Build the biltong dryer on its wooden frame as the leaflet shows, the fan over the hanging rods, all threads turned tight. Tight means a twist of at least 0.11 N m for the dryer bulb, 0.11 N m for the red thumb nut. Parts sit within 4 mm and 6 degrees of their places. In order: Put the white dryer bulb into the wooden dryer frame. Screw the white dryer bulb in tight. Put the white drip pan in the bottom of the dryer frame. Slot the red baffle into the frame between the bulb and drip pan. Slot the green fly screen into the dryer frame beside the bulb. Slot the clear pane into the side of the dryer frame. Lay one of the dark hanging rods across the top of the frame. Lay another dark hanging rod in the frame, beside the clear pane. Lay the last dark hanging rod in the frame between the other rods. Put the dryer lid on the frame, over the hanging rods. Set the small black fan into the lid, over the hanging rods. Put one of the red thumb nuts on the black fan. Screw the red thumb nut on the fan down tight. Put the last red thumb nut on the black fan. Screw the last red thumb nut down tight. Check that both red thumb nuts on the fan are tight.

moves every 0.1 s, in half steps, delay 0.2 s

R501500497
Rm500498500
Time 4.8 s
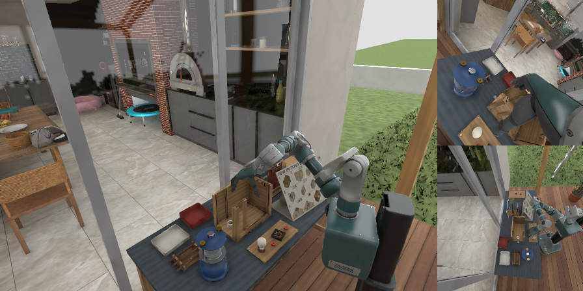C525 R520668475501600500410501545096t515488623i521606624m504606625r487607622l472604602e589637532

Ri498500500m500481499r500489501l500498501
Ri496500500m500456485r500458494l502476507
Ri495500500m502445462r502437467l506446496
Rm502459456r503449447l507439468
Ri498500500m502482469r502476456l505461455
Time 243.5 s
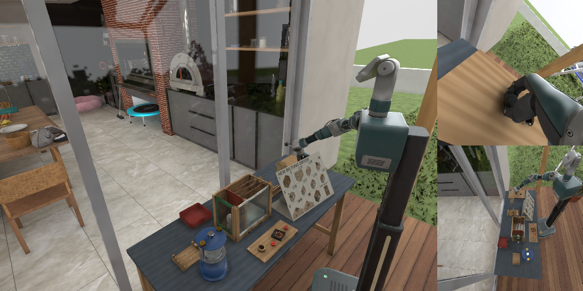C525 R650752678502600499574499568016t515528625i524560625m506559626r490541558l478541553e681652615

hold
hold
hold
hold
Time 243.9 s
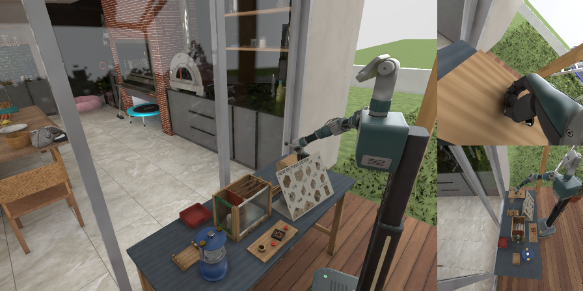C525 R650751678502600500574499568016t515528625i524560625m506559626r490542556l478542551e680651616

R500468496500498500500
R500438496500494500500
R498410496500492500500
R497402495500492500500
R495398494500490500500
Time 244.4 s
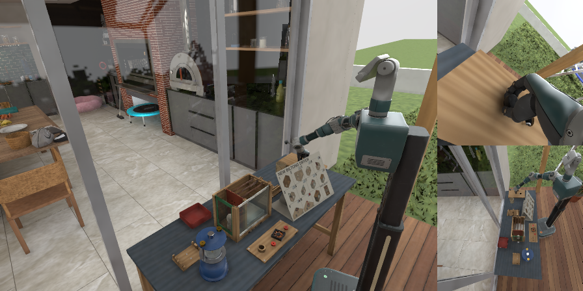C525 R650744678502600500572499570016t515528625i524560625m506559626r490542556l478542551e687645619

R491400491498490501500
R487400488498488501500
R485400488500488500500
R479402486499486498500
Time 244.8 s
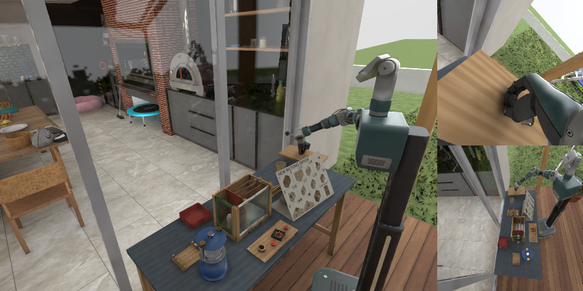C525 R648722677501600499566500575016t515528625i524560625m506559626r490542556l478542551e696634621

R474404484499484498500e518460504
R469408482498482501500
R463408480500482500500
R455416473500480500500
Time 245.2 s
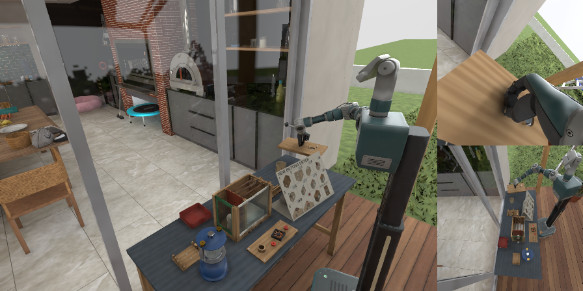C525 R643703674502600499558500582016t515528625i524560625m506559626r490542556l478542551e700626622

R446422469500478500500
R435434465497476499500
R427444463497476499500
R421460459500474500500
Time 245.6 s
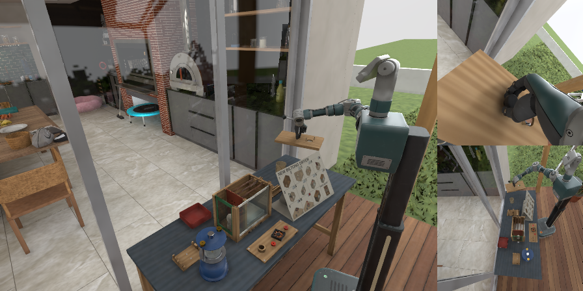C525 R634689670502600499547500588016t515528625i524560625m506559626r490542556l478542551e699624623

R418470457500474500500
R416482453500474500500
R416488453500474500500
R416494449498474501500i499492497r500501499e445510501
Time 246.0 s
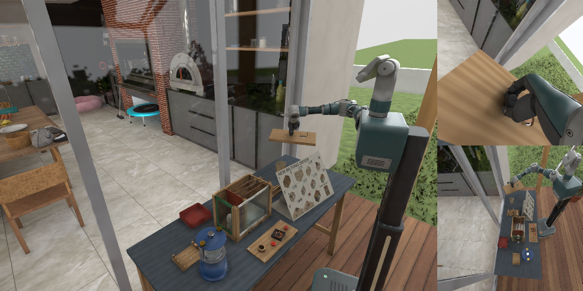C525 R617681662502600499530501595016t515528625i524560625m506559626r490542556l478542551e690626624

R418494445498476501500e444508499
R421494441500478500500e445512497
R425496437500478500500e444514495
R428496433500480500500e443512493
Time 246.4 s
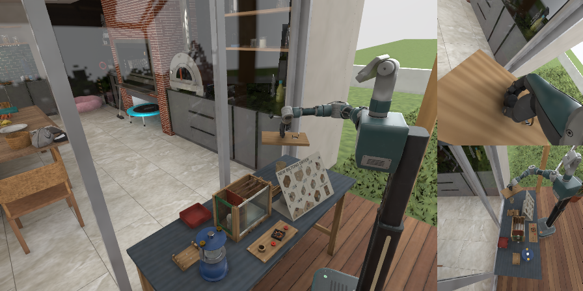C525 R600681652502600498513502599016t514528625i524559625m506559626r490543556l478542551e678629624

R429494431500480500500e444510490
R433492429500480500500e443508489
R435494425498480501500e442508487
R439494423498482501500e444506486
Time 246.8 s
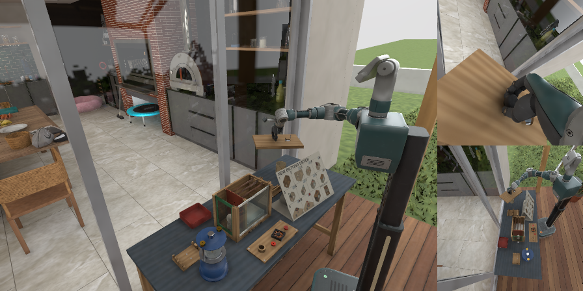C525 R585680639503600499498502600016t514528625i524559625m506559626r490543556l478542551e667631622

R440492421500484500500
R441492420500484500500
R445494418500484500500
R447494417500484500500
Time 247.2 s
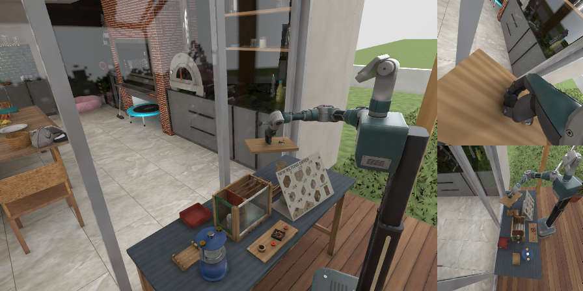C525 R570680622503600498484502599016t514528625i524559625m506559626r490543556l478542551e655632618

R449492416500486500500
R450492413500486500500e440500470
R451492413500486500500e441500467
R454492413500486500500e442500464
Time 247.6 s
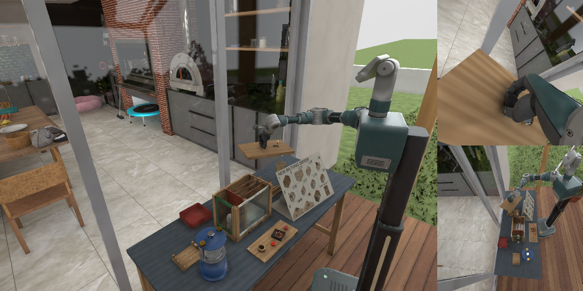C525 R561679608503600498475502597016t514528625i524559625m506559626r490543556l478542551e643634613

R456494413499488498500e445502463
R457492410500488500500e443500457
R457494410500488500500e443500455
R457494410500488500500e443500450
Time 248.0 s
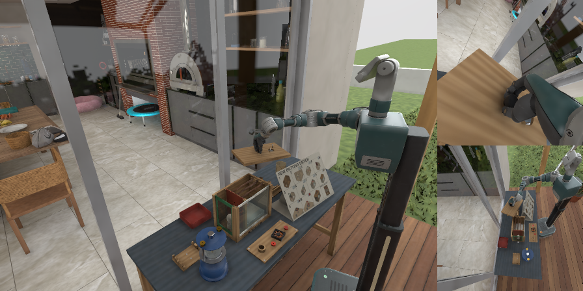C525 R550678588504600499465503594016t514528625i524559625m506559626r490543556l478542551e631634605

R458496412500488500500e447500448
R458496409498488501500e447500444
R458498409498486501500e448498441
R458502409500486500500e451498439
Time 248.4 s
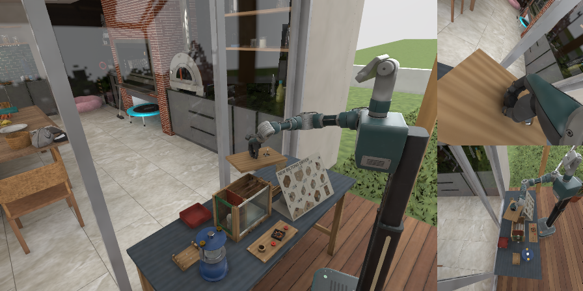C525 R541678570504600499457503590016t514528625i524559625m506559626r490543556l478542551e620634594

R458504412500486500500e454498436
R458508412500486500500e460500435
R458512413500484500500e461500432
R460522413500482500500e464504429
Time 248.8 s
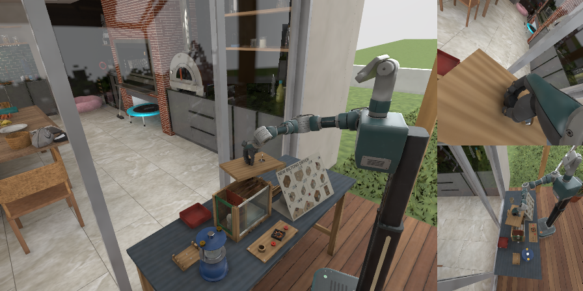C525 R532679552504600498448504586016t514528625i524559625m506559626r490543556l478542551e611634581

R462530416500482500500t503514496i498492498m500493497e467496431
R467542427500482500500e474494439
R473552442501482502500e484504450
R485556465500484500500e494518467
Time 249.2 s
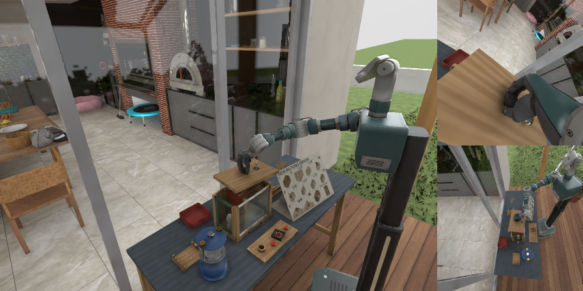C525 R524686536505600499438504578016t515528625i524559625m506559626r490543556l478542551e604634568

R495552482498490501500e499524480
R501530497
hold
R503496501
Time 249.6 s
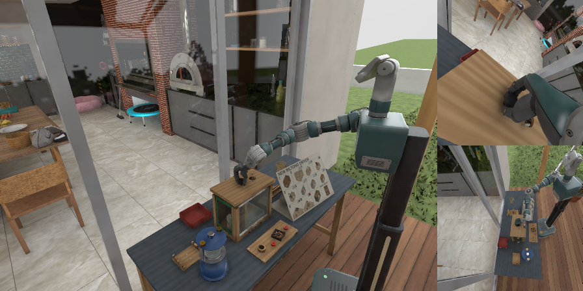C525 R521696531505600499432504573016t516528625i524559625m506559626r490543556l478542551e604637564

Rt500514496m500494497
hold
hold
hold
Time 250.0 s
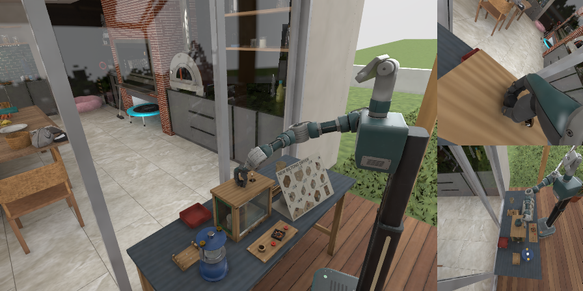C525 R521696531504600499432504573016t515528625i524559625m506559626r490543556l478542551e604637564

hold
R503496501
hold
hold
R504496498
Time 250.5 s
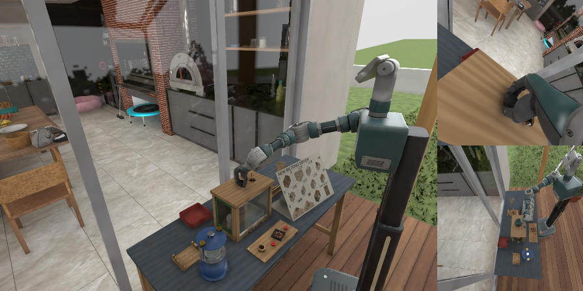C525 R522696531504600499432504573016t515528625i524559625m506559626r490543556l478542551e604637564

hold
R502498499502500499500
R500502500504500500500
R501504502507500501500
R501506502
R503508501
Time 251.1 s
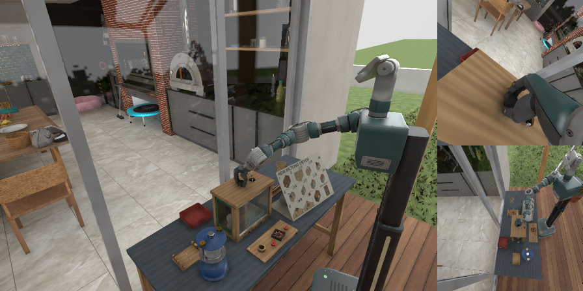C525 R521697532504600502432502574016t515528625i524559625m506559626r490543556l478542551e604638563

R502506499
R502504499
R501502497
R503504496
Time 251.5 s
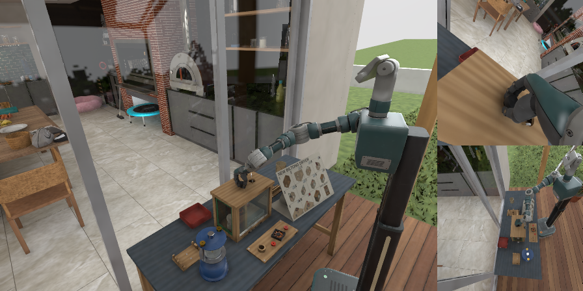C525 R521698532504600502432501574016t515528625i524559625m506559626r490543556l478542551e604638563

R504504498
R504504498
R502504499
R502504499
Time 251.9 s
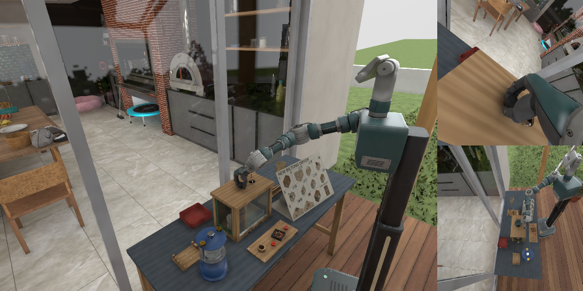C525 R521700532504600502432501574016t515528625i524559625m506559626r490543556l478542551e604639562

R502504499
R504504498
hold
hold
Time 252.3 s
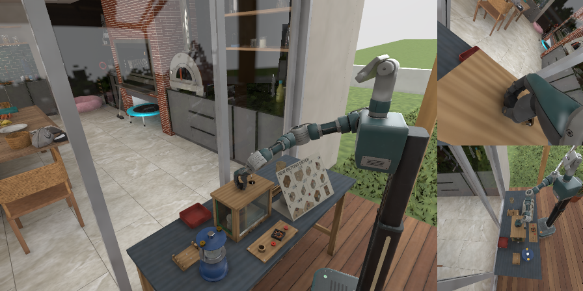C525 R521701532504600502432501574016t515528625i524559625m506559626r490543556l478542551e604640562

R502498499t501511498i499493498m500495498
Rt501504499i500497499m500498499
Rt500499500i500501500m500501500
Rt500499500i500502500
Rt500499500i499502500m500502500
Rt500498500i500503500m500502500
Rt500495500i500507500m500506500r500499501l500500501
Rt500491499i500514500m500515499r500498504l501498503
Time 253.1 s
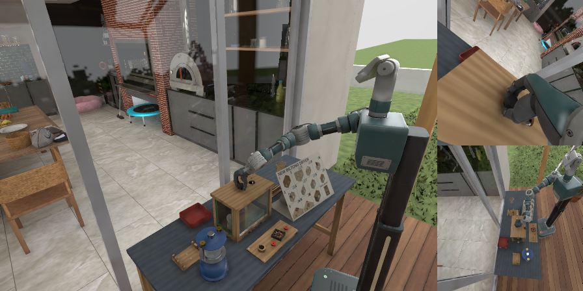C525 R521701532504600502432502574021t515525625i524561625m506562626r490543556l478542551e604640562

Ri500514500r500497505l501498505
Rt500497500i500508500m500508500r500499506l500499503
Rm500502500l500500502
Rr500500502l500500502
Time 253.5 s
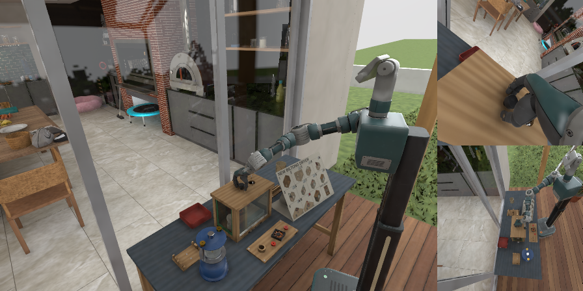C525 R521701532504600502432501574043t515517624i524576625m506576625r490540562l478540555e604640562

Rr500500502
Rr500500502l500500502
Rl500500502
Rr500500502
R504496498
R504478498l501500501
R504458498501500502500t500498500i500502500m500503500l501499501
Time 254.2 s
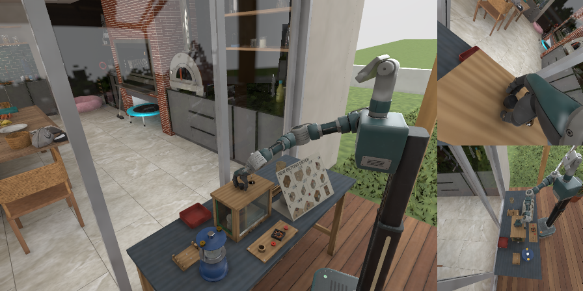C525 R521701532504600502432501574042t515518625i524576625m506575625r490540565l478540559e604640562

R504450496t500492500i500508500m500508500
R510454493500496500500t500487500i500513500m500513500
R527460482498492501500t500486500i500513500m500513500e500480522
R547468469499490503500
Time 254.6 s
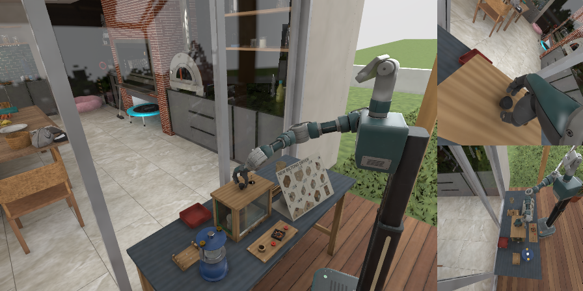C525 R522694532504600502432501573052t515514625i524581625m506581625r490540566l479539560e604636564

R569480454501490502500
R581492443500490500500
R587508438499490498500
R589524437499490498500e509524504
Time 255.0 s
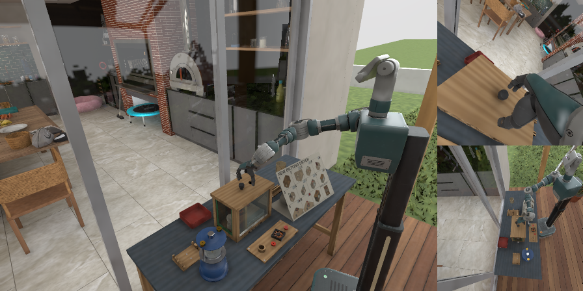C525 R532688525502600502427500569074t514502625i524591625m506591625r490540566l479539560e606636570

R587536438500492500500e507526496
R585544441500494500500
R578556445499494498500
R568570452499494498500e520560481
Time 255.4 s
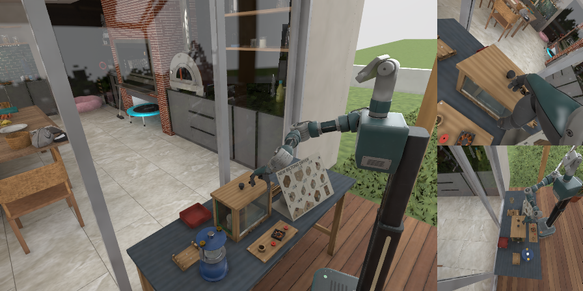C525 R549693513501600502423500564074t514502625i524591625m506591625r490540566l479539560e608642570

R554586461500494500500e537588477
R543596469e554608473
R534604478500498500500e566610471
R526606485498498501500e564592472
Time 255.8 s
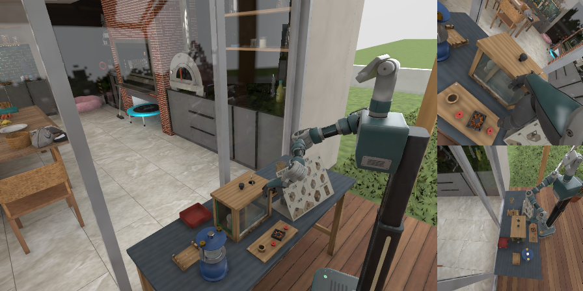C525 R563710503502600502420500560074t514502625i524591625m506591625r490540566l479539560e614659565

R518610491e562578473
R512608492501498502500e559566470
R508602494e551554468
R506590495501498502500
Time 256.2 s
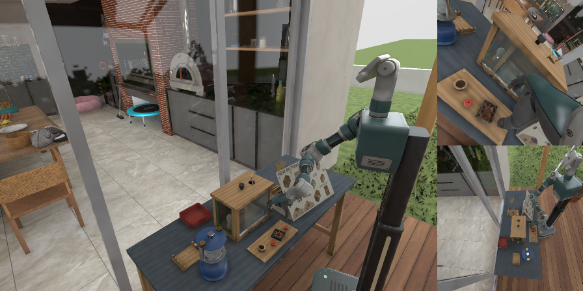C525 R567730501502600501420501560074t514502625i524591625m506591625r490540566l479539560e627675558

R504574498
R502556499498498501500
R501530497
hold
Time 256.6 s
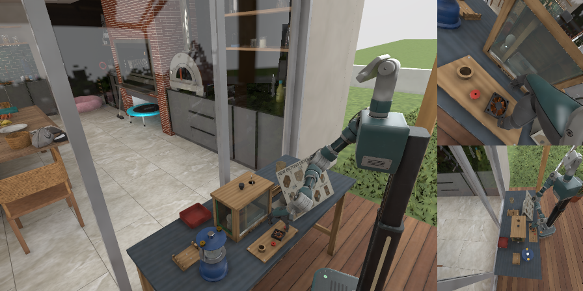C525 R568747500501600502419500559074t514502625i524591625m506591625r490540566l479539560e633681554

hold
R502500499
hold
hold
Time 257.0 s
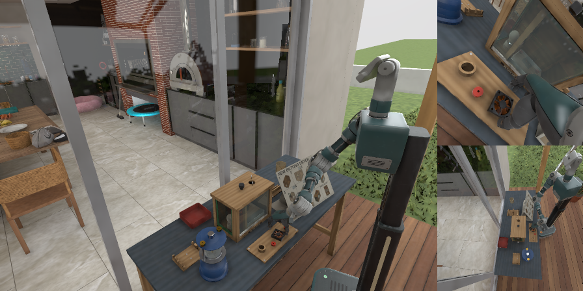C525 R568750500501600501419501558074t514502625i524591625m506591625r490540566l479539560e633681553

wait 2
R502514499e510508493
R503532501502498499500e520516486
R503540501e518516482
R502534499501498502500
R500520500
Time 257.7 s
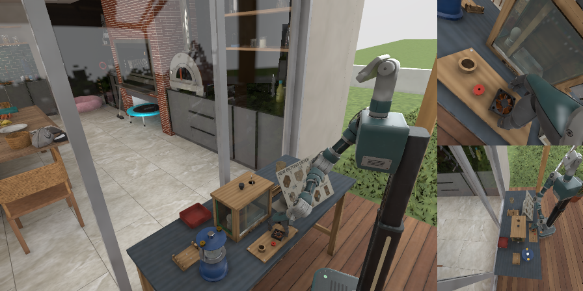C525 R568755500502600501418501557074t514502625i524591625m506591625r490540566l479539560e636684551

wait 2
Rt501501500i500497500m500497500
Rt501503500i500495500m500495500
Ri500495500
Rt500504500i500495500m500495500
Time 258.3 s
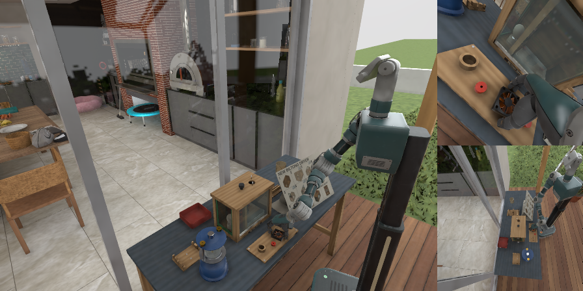C525 R568757500501600501418500557073t515502625i524590625m506590625r490540566l479539560e636684550

Rt500504500i500495500m500495500
Rt500504500i500495500m500495500
Rt500504500i500495500m500495500
Rt500504500i500495500m500495500
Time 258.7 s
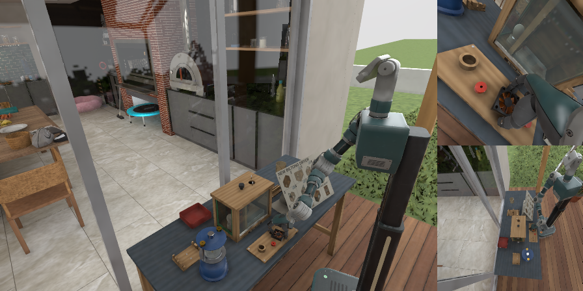C525 R568757500501600501418500557064t515505625i524584625m506584625r490540566l479539560e636684550

Rt500504500i500495500m500495500
Rt500505500i500495500m500495500
Rt500499500i500495500m500501500
Rt500501500i499500500m500499500
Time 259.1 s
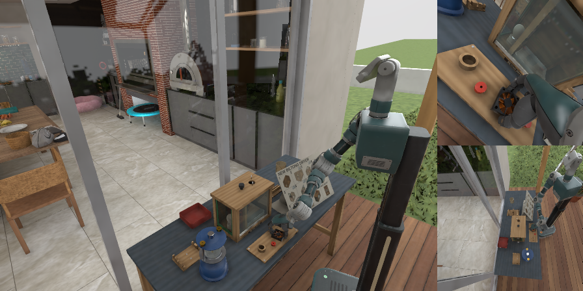C525 R568757500501600501418500557057t515506624i524578625m506579625r490540566l479539560e636684550

Rt500506500i499498500m500498500r500500499l500500499
Rt501512499i499496499m500495499r500500497l500500498
Rt501513500i499495500m500494499l501500497
Rr500500497
Rt500513499i500493499m500493498r500500497l501501497
Rm500493499
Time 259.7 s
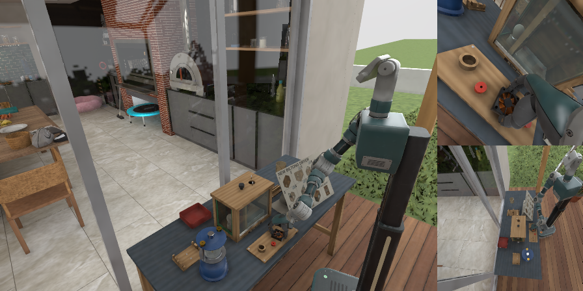C525 R568757500501600501418500557055t515509625i523579626m506578625r491540563l479539557e636684550

Rr499500497l500500498
R502498499r499500497l500500498
R504484498
R501464497r500501497l500501498
